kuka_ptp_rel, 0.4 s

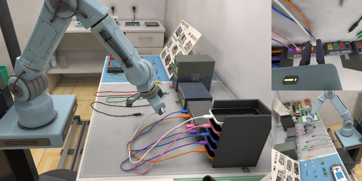R joints 25 32 17 115 8 14 -42, 582 -70 59, 41 12 -91, -27 96 0, 14. Torso joints 489. Base. Camera 461 -761 532, 4 87 -48, 100 -4 0

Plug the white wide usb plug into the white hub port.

PTP_REL {A1 -10.99, A2 2.78, A3 -13.90, A4 -11.49, A5 -0.83, A6 7.18, A7 11.15}
GRIP(0.0)
